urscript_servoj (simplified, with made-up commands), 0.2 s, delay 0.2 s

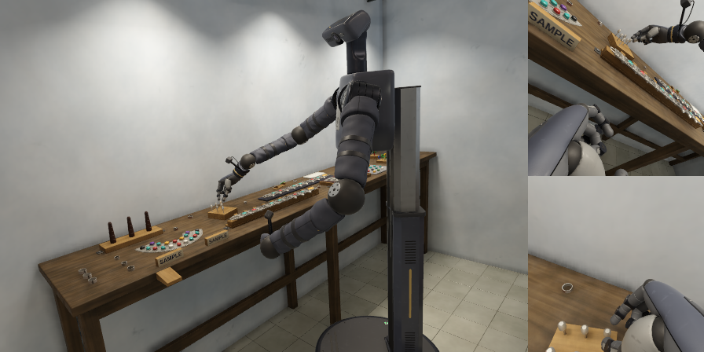R joints 51 40 -73 78 24 -46 103, 674 -230 73, 27 40 -88, 81 -59 -2, 9, tips 15 30 125, 15 63 126, 6 44 74, -10 40 66, -21 39 60. L joints 15 45 -56 76 139 -51 -27, 357 121 12, -53 -81 -24, -85 49 22, 28, tips 16 -17 107, 17 -77 108, 6 -44 74, -10 -40 66, -21 -39 60. Torso joints 838. Base. Camera 229 1330 521, 14 -97 -22, -99 -13 -9
right: servoj([0.8941, 0.6933, -1.2714, 1.3557, 0.4224, -0.7971, 1.8048])
right: rq_move(231)
right: set_thumb([0.015, 0.030, 0.125])
right: set_index([0.015, 0.063, 0.126])
right: set_middle([0.006, 0.044, 0.074])
right: set_ring([-0.010, 0.040, 0.066])
right: set_little([-0.021, 0.039, 0.060])
left: servoj([0.2674, 0.7771, -0.9734, 1.3322, 2.4258, -0.8920, -0.4776])
left: rq_move(180)
left: set_thumb([0.016, -0.017, 0.107])
left: set_index([0.017, -0.077, 0.108])
left: set_middle([0.006, -0.044, 0.074])
left: set_ring([-0.010, -0.040, 0.066])
left: set_little([-0.021, -0.039, 0.060])
set_torso([0.838])
set_base([0.000, 0.000, 0.0000])

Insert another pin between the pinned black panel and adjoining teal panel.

right: servoj([0.8810, 0.6603, -1.2700, 1.3070, 0.3995, -0.7753, 1.8094])
right: rq_move(255)
right: set_thumb([0.015, 0.035, 0.125])
right: set_index([0.016, 0.055, 0.126])
right: set_little([-0.021, 0.039, 0.059])
left: servoj([0.2677, 0.7766, -0.9733, 1.3305, 2.4263, -0.8936, -0.4780])
left: set_thumb([0.016, -0.017, 0.106])
set_base([0.000, 0.000, -0.0001])
